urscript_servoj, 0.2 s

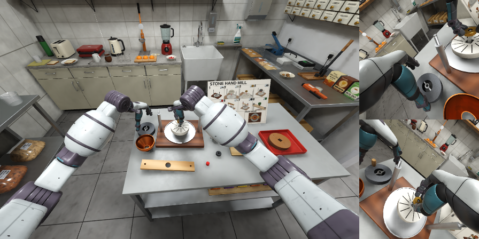R joints 53 23 -47 104 27 -84 35, 704 6 136, -1 0 -100, 96 29 -1, 21, tips 22 35 153, 34 76 154, 9 76 155. L joints 41 35 -27 101 38 -75 13, 727 229 103, 0 0 -100, -95 30 0, 119, tips 21 14 152, 34 -130 154, 9 -130 155. Torso joints 553. Base. Head 1 44. Camera 131 1 687, 72 1 -69, 1 -100 0
servoj([0.9310, 0.3962, -0.8262, 1.8079, 0.4795, -1.4655, 0.6079]) # right
rq_move(210) # right
set_thumb([0.022, 0.035, 0.153]) # right
set_index([0.034, 0.076, 0.154]) # right
set_middle([0.009, 0.076, 0.155]) # right
servoj([0.7154, 0.6178, -0.4681, 1.7714, 0.6653, -1.3131, 0.2191]) # left
rq_move(0) # left
set_thumb([0.021, 0.014, 0.152]) # left
set_index([0.034, -0.130, 0.154]) # left
set_middle([0.009, -0.130, 0.155]) # left
set_torso([0.553])
set_base([0.000, 0.000, 0.0000])
set_head([0.0092, 0.7667])

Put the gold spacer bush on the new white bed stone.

servoj([0.9292, 0.3914, -0.8289, 1.7912, 0.4741, -1.4519, 0.6036]) # right
rq_move(242) # right
set_thumb([0.023, 0.051, 0.149]) # right
set_index([0.032, 0.067, 0.151]) # right
set_middle([0.009, 0.069, 0.152]) # right
servoj([0.7167, 0.6167, -0.4688, 1.7673, 0.6657, -1.3122, 0.2175]) # left
set_middle([0.009, -0.131, 0.155]) # left
set_base([0.000, 0.000, 0.0001])
